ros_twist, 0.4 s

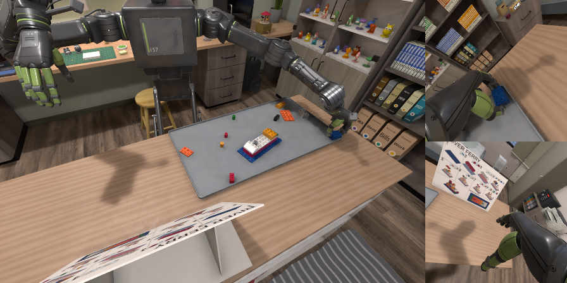R 485 -261 1116, 0 0 -100, 100 0 0, 96, tips 15 -12 123, 21 106 124, 4 106 125, -13 107 122, -28 104 102. L 490 685 827, 0 1 -100, 9 -100 -1, 44, tips 17 -21 124, 24 -80 125, 6 -79 125, -10 -40 64, -21 -40 58. Base. Camera 1009 50 1390, -69 13 -71, 17 99 1

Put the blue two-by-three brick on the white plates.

right_twist: {linear: {x: 0.000, y: 0.000, z: 0.000}, angular: {x: 0.00, y: 0.00, z: 0.00}}
right_gripper: {position: 0.096}
right_thumb: {thumb_x: 0.000, thumb_y: 0.000, thumb_z: 0.000}
right_index: {index_x: 0.000, index_y: 0.000, index_z: 0.000}
right_middle: {middle_x: 0.000, middle_y: 0.000, middle_z: 0.000}
right_ring: {ring_x: 0.000, ring_y: 0.000, ring_z: 0.000}
right_little: {little_x: 0.000, little_y: 0.000, little_z: 0.000}
left_twist: {linear: {x: 0.000, y: 0.001, z: 0.011}, angular: {x: 0.00, y: 0.00, z: 0.00}}
left_gripper: {position: 0.028}
left_thumb: {thumb_x: 0.002, thumb_y: -0.016, thumb_z: -0.005}
left_index: {index_x: -0.001, index_y: 0.014, index_z: -0.003}
left_middle: {middle_x: -0.001, middle_y: 0.016, middle_z: -0.003}
left_ring: {ring_x: 0.000, ring_y: 0.001, ring_z: -0.011}
left_little: {little_x: 0.000, little_y: 0.001, little_z: -0.009}
cmd_vel: {linear: {x: 0.000, y: 0.000}, angular: {z: 0.000}}
